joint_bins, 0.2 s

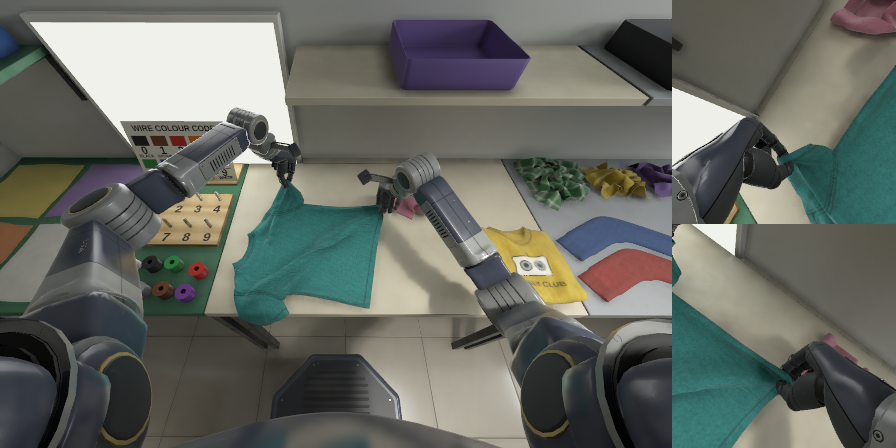R joints 30 43 -57 85 27 -83 33, 552 -133 829, -18 9 -98, 98 -1 -18, 0, tips 17 47 121, 21 59 126, 4 55 124, -13 53 122, -28 54 109. L joints 25 74 -80 55 70 -65 3, 641 154 856, -21 10 -97, -88 42 23, 0, tips 15 -39 124, 16 -53 125, 6 -45 63, -10 -43 56, -22 -42 51. Torso joints 551. Base. Head 0 55. Camera 107 0 1401, 57 0 -82, 0 -100 0

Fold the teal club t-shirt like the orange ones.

129 128 128 136 125 126 130 0 128 128 128 128 128 128 128 128 128 128 128 128 128 128 128 141 130 131 152 119 130 146 0 128 128 128 128 128 128 128 128 128 128 128 128 128 128 128 128 128 128 128 128 128
